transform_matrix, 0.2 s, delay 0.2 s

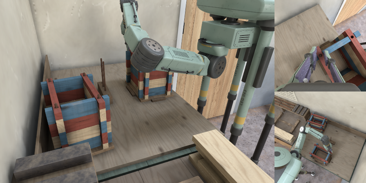R 481 -353 1051, -20 -36 -91, -87 50 -1, 22. Base. Camera 843 673 1340, -32 -82 -47, -93 36 1
matrix: -0.459 -0.866 -0.198 0.481 -0.789 0.500 -0.357 -0.353 0.408 -0.008 -0.913 1.051; gripper: 0.022
base: 0.000 0.000 0.000

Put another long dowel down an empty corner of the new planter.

matrix: -0.459 -0.866 -0.198 0.483 -0.789 0.500 -0.357 -0.352 0.409 -0.008 -0.913 1.072; gripper: 0.026
